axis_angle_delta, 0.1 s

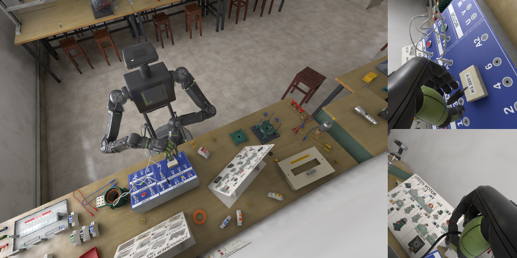R 507 -30 1112, 37 54 -76, 44 62 65, 0, tips 17 42 107, 19 51 108, 7 46 62, -10 43 56, -22 42 51. L 470 -40 939, 61 12 -78, -21 98 -1, 28, tips 15 -26 124, 21 -68 125, 4 -68 125, -12 -69 121, -27 -71 109. Base. Camera 942 -69 2018, -48 18 -86, 43 90 -4

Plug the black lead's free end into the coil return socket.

right position: 0.0 0.0 0.0; rotation: -1.00 0.07 -0.07 0.1; thumb: 0.2 1.0 -0.6; index: 0.2 -0.9 -0.6; middle: 0.0 0.0 0.0; ring: 0.0 0.0 0.0; little: 0.0 0.0 0.0
left position: 0.0 0.0 -0.1; rotation: 0.21 -0.98 -0.05 5.1; thumb: 0.0 0.0 0.0; index: 0.0 0.0 0.0; middle: 0.0 0.1 0.0; ring: 0.0 0.0 0.0; little: 0.0 -0.1 0.0
base: 0.0 0.0 0.0
